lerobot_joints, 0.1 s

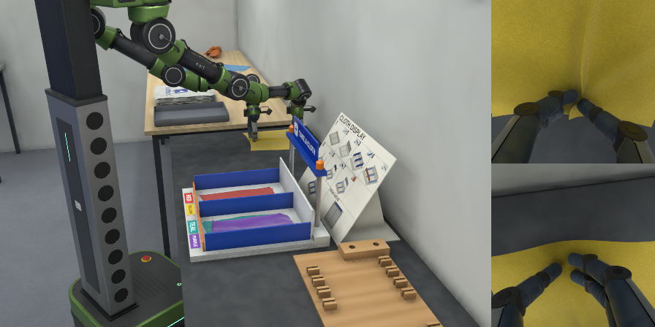R joints 9 48 35 38 -68 105, 760 -271 18, 2 -2 -100, -57 -82 1, 7, tips 0 -22 146, 12 2 147, -12 3 147. L joints -30 48 36 39 -88 82, 597 -158 18, 1 1 -100, -57 -82 -1, 6, tips 0 13 146, 12 -2 147, -12 -18 147. Torso joints 618. Base. Camera -802 -1626 795, 62 67 -41, 73 -68 -2
{"right_j1.pos": 9.3, "right_j2.pos": 48.3, "right_j3.pos": 35.3, "right_j4.pos": 37.9, "right_j5.pos": -67.9, "right_j6.pos": 105.0, "right_grip.pos": 6, "right_thumb_x.pos": 0.0, "right_thumb_y.pos": -22.0, "right_thumb_z.pos": 145.9, "right_index_x.pos": 11.5, "right_index_y.pos": 2.1, "right_index_z.pos": 146.8, "right_middle_x.pos": -11.5, "right_middle_y.pos": 2.8, "right_middle_z.pos": 146.8, "left_j1.pos": -30.2, "left_j2.pos": 47.9, "left_j3.pos": 36.1, "left_j4.pos": 39.1, "left_j5.pos": -88.3, "left_j6.pos": 82.3, "left_grip.pos": 5, "left_thumb_x.pos": 0.0, "left_thumb_y.pos": 13.2, "left_thumb_z.pos": 146.0, "left_index_x.pos": 11.5, "left_index_y.pos": -2.5, "left_index_z.pos": 146.6, "left_middle_x.pos": -11.5, "left_middle_y.pos": -18.0, "left_middle_z.pos": 146.6, "t1.pos": 618.4, "forward.pos": 0.0, "left.pos": 0.0, "turn_left.pos": 0.0}

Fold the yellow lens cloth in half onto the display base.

{"right_j1.pos": 9.3, "right_j2.pos": 48.3, "right_j3.pos": 34.9, "right_j4.pos": 37.6, "right_j5.pos": -67.7, "right_j6.pos": 104.9, "right_grip.pos": 0, "right_thumb_x.pos": 0.0, "right_thumb_y.pos": -12.3, "right_thumb_z.pos": 142.9, "right_index_x.pos": 11.5, "right_index_y.pos": -1.6, "right_index_z.pos": 144.0, "right_middle_x.pos": -11.5, "right_middle_y.pos": -2.0, "right_middle_z.pos": 143.9, "left_j1.pos": -30.2, "left_j2.pos": 48.0, "left_j3.pos": 35.7, "left_j4.pos": 39.0, "left_j5.pos": -88.1, "left_j6.pos": 82.2, "left_grip.pos": 0, "left_thumb_x.pos": 0.0, "left_thumb_y.pos": 4.2, "left_thumb_z.pos": 143.0, "left_index_x.pos": 11.5, "left_index_y.pos": 0.5, "left_index_z.pos": 144.6, "left_middle_x.pos": -11.5, "left_middle_y.pos": -12.1, "left_middle_z.pos": 145.6, "t1.pos": 618.1, "forward.pos": 0.1, "left.pos": 0.1, "turn_left.pos": 0.0}
